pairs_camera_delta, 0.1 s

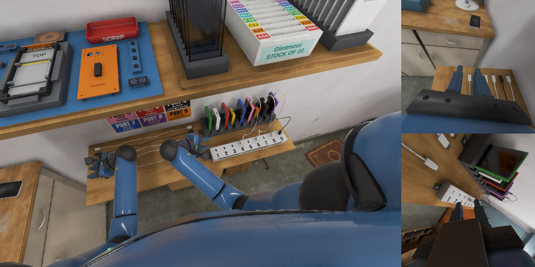R 28 42 793, 60 -7 80, 10 -98 -17, 29. L -466 169 760, -82 40 41, -15 -84 52, 27. Base. Camera 839, 0 -52 -86

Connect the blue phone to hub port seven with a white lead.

R: position x=-21 y=+8 z=+22 rotation rx=-13.0 ry=+3.4 rz=-14.3 | L: position x=-15 y=+6 z=+8 rotation rx=+0.0 ry=-2.9 rz=-1.8 grip=+1 | base forward=+0 left=+0 turn_left=+0.0
